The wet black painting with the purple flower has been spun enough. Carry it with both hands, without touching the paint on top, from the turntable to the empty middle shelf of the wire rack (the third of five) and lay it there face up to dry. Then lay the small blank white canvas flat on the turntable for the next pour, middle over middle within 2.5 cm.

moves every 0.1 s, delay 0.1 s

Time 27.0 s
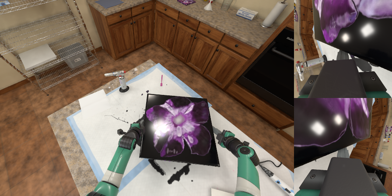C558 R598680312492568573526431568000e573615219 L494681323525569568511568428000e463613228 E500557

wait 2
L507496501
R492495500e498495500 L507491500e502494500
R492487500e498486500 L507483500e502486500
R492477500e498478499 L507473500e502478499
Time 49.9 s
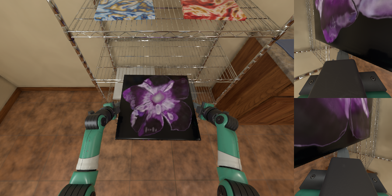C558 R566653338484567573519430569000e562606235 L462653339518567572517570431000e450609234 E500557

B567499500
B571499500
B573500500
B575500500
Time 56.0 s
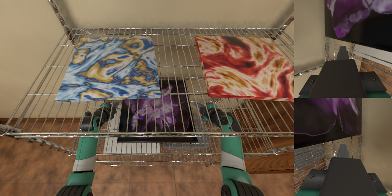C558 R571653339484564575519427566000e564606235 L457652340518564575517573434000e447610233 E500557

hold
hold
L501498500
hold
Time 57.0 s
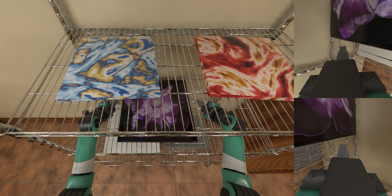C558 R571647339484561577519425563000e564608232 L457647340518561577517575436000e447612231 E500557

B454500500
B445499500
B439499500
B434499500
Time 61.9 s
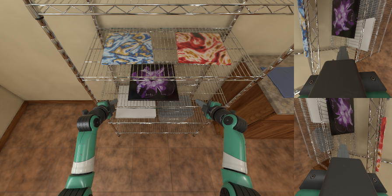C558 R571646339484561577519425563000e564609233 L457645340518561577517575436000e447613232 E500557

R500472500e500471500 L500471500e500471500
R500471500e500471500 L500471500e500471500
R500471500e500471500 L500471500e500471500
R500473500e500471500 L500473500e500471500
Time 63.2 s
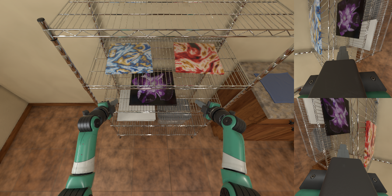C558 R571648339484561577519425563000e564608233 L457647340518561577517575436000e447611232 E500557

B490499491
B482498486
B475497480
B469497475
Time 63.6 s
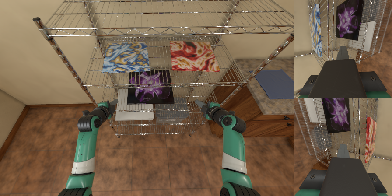C558 R570648339484561577519425563000e563608234 L457647340518561577517575436000e447611233 E500557

B464496470
B458496466
B453496462
B448496458
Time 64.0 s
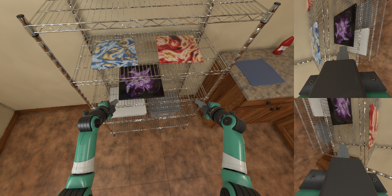C558 R571647339484561577519425563000e563608236 L457647340518561577517575436000e446611234 E500557

B444495454
B439495450
B435495447
B432495444
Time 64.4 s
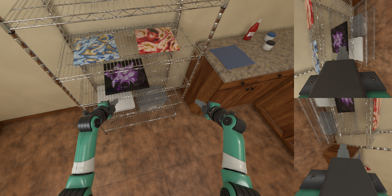C558 R571647339484561577519425563000e563608237 L457647340518561577517575436000e446611234 E500557

B429494442
B427494440
B425495438
B424495437
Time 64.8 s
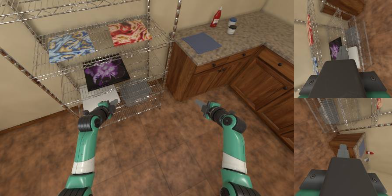C558 R571647339484561577519425563000e562608238 L457647340518561577517575436000e446611235 E500557

B423495437
B422494437
B423495437
B424495438
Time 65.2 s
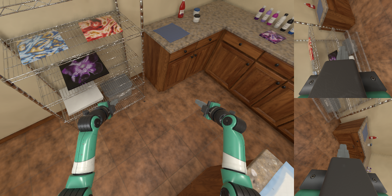C558 R571648339484561577519425563000e562608238 L457647340518561577517575436000e446611235 E500557

B425495439
B427494441
B430494442
B433495445
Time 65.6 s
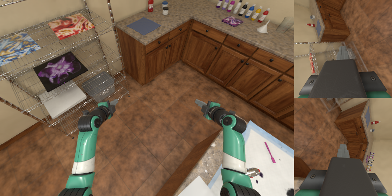C558 R571648339484561577519425563000e562608238 L457647340518562577517575436000e446611234 E500557

B436495448
B440495451
B445495455
B450496459
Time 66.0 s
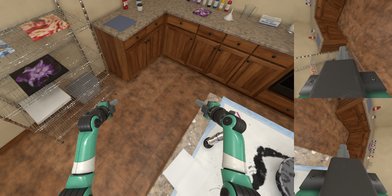C558 R571648339484561577519425563000e563608237 L457647340518561577517575436000e446611234 E500557

B455496463
B460496467
B465496471
B471497476
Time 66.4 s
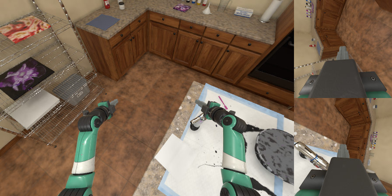C558 R571648339484561577519425563000e563608235 L457647340518561577517575436000e447611233 E500557

B478498482
B485498487
B491499492
hold
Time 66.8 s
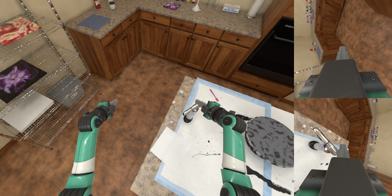C558 R571648339484561577519425563000e564608233 L457647340518561577517575436000e447611232 E500557

B502496495
B507490488
B511484479
B515478471
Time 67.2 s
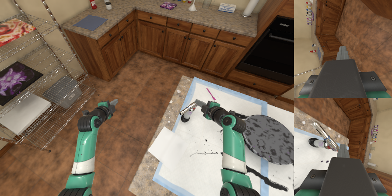C558 R571648339484561577519425563000e563608233 L457647340518561577517575436000e446611231 E500557

R500500500 B519472463
B522465455
B525460448
B528455442
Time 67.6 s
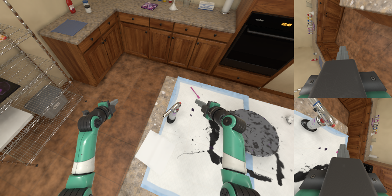C558 R570648339484561577519425563000e561608233 L457647340518561577517575436000e445611230 E500557

B531451437
B533447432
B535444427
B537440423
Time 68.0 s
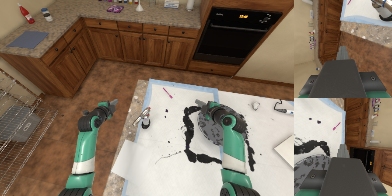C558 R570648339484561577519425563000e560608232 L457647340518561577517575436000e443611228 E500557

B538438420
B539436418
B539435417
B539435417
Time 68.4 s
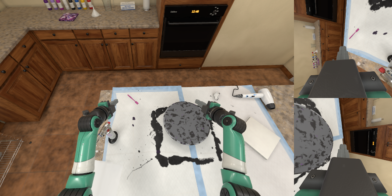C558 R570648339484561577519425563000e559608232 L457647340518561577517575436000e443611228 E500557

B539435417
B539436418
B538438420
B536440423
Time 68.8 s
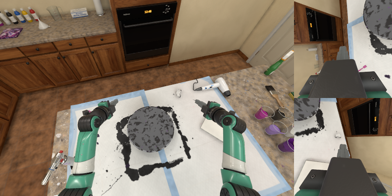C558 R571647339484561577519425563000e559608232 L457647340518561577517575436000e443611228 E500557

B535443427
B533447432
B531451437
B528456442
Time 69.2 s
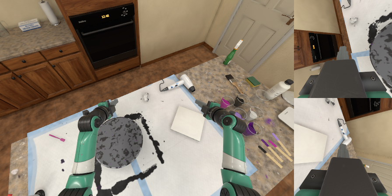C558 R571647339484561577519425563000e560608232 L457647340518561577517575436000e444611229 E500557

B525461448
B522466455
B519472463
B515478471
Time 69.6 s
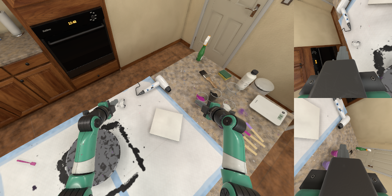C558 R571648339484561577519425563000e562608232 L457647340518561577517575436000e445611230 E500557

B511484479
B507490487
hold
hold
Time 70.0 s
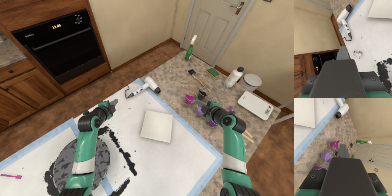C558 R571647339484561577519425563000e564608233 L457647340518561577517575436000e447611232 E500557

hold
hold
hold
R499501499 L501501500
R495505495500502498500 L506504499500501502500
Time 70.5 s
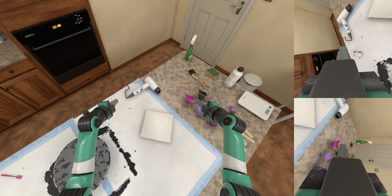C558 R570648339484561577519425563000e564608233 L457647340518561577517575436000e447611232 E500557

R490511489500504495500 L514509497501503504500
R482520480500507490500 L526518494502505509500
R475527472500509487500 L538526491503507512500
R469532467500511484500 L549533489503509515500
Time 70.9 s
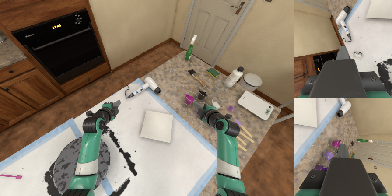C558 R567651335491562578517424563000e561612229 L462650339517561577511576437000e449612231 E500557

R468532465501512484500 L554535488504510515500
R469529467501511485500 L552533488504509514500
R473524470502509488500 L546529489503508512500
R479519477501506491500 L535522492502506509500
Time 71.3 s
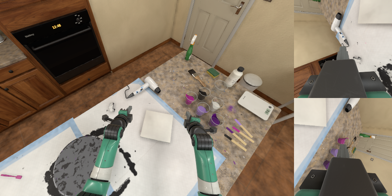C558 R557661325511562578512422561000e550621217 L478661336515561578493579439000e457614228 E500557

R485514484501504494500 L525515495502505506500
R491508491 L515509497501503504500
hold
R498502498
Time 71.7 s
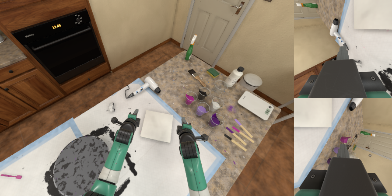C558 R552665320519560578510420560000e546624212 L485666334514560578484580442000e461613228 E500557

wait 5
L499500500
hold
hold
L499500500
hold
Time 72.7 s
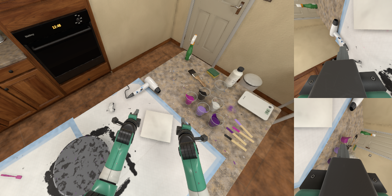C558 R552666320519560578510420560000e546624211 L486666334514560578484580442000e461613228 E500557

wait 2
R500501500 L500502500
R500506500e500506500 L500506500e500506500
R500513500e500513500 L500513500e500513500
R500522500e500521500 L500521500e500521500
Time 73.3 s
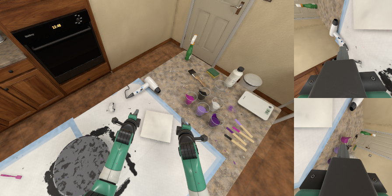C558 R552666320519560578510420560000e546624211 L486666334514560578484580442000e461613228 E500557

R500529500e500526500 L500529500e500525501
R500534500e500528501 L500534500e501526503
R500533500e500528500 L500533500e501527502
R500530500e500528500 L500530500e500527501
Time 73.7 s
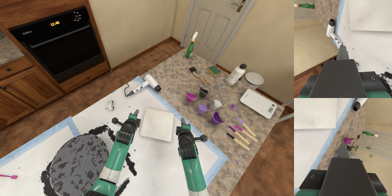C558 R552667320519560578510420560000e546623211 L486667334514561578484579441000e461612228 E500557

R500527500e500528500 L500527501e500528500
R500528500e500529500 L500528501e500528500
R500528500e500529500 L500528500e500529500
R500529500e500529500 L500529500e500529500
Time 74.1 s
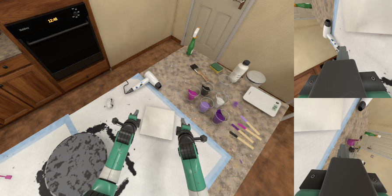C558 R552667320519560578510420560000e546623211 L486667334514560578484580442000e462612229 E500557

R500529500e500529500 L500529500e500529500
R500530500e500529500 L500530500e500529500
R500529500e500529500 L500529500e500529500
R500528500e500529500 L500528500e500529500
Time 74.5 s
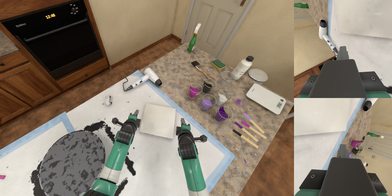C558 R552668320519560578510420560000e546623211 L486668334514560578484580442000e462612229 E500557

R500527500e500529500 L500527500e500529499
R500524500e500529500 L500524500e500530498
R500518500e500525500 L500518500e500527498
hold
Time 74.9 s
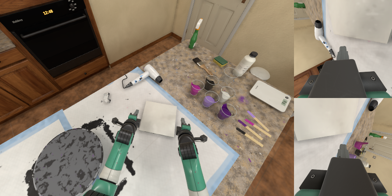C558 R552667320519560578509420560000e546623211 L485667334514561578484579441000e462612229 E500557

hold
hold
hold
R499503500 L501502500
R495508501 L505508499
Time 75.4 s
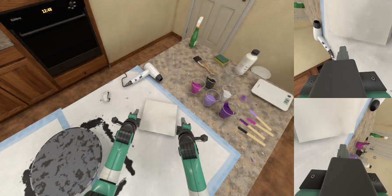C558 R552666320519560577510420560000e546624211 L486666334514560578484580442000e461613228 E500557

R491513502 L510513498
R487514503 L514515497
R485513503 L516512497
R483509503 L518508497
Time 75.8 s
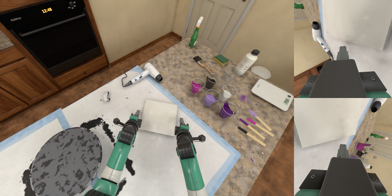C558 R550669320519560577510420560000e545624212 L488669333514560578484580442000e463612229 E500557

R483506503 L517505497
R485503503 L515503497
R488501503 L512502497
R489501502 L512502497
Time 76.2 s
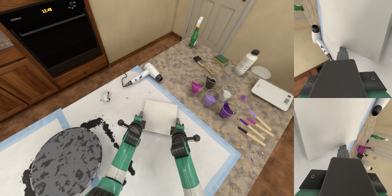C558 R546671321520560577509420560000e543623214 L492671333514560579484580442000e465610230 E500557

R490501502 L510501497
R492500501 L508501497
R493498501 L507499497
R494496501 L506496498
